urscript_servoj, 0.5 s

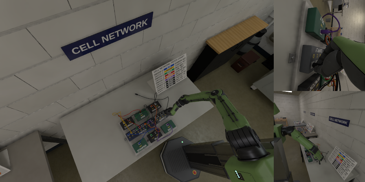R joints -46 49 66 43 -24, 204 -506 913, 66 -36 -66, 47 88 -1, 0, tips 16 39 124, 16 59 125, 6 46 62, -10 44 56. Torso joints 928. Base. Camera 584 -256 2116, -13 -40 -91, -96 27 2
servoj([-0.8027, 0.8582, 1.1496, 0.7535, -0.4235])
rq_move(255)
set_thumb([0.016, 0.039, 0.124])
set_index([0.016, 0.059, 0.125])
set_middle([0.006, 0.046, 0.062])
set_ring([-0.010, 0.044, 0.056])
set_torso([0.928])
set_base([0.000, 0.000, 0.0000])

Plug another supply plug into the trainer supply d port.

servoj([-0.7890, 0.8457, 1.1325, 0.7408, -0.4234])
set_thumb([0.020, 0.071, 0.108])
set_index([0.023, 0.026, 0.108])
set_ring([-0.010, 0.043, 0.056])
set_base([0.000, 0.000, -0.0003])
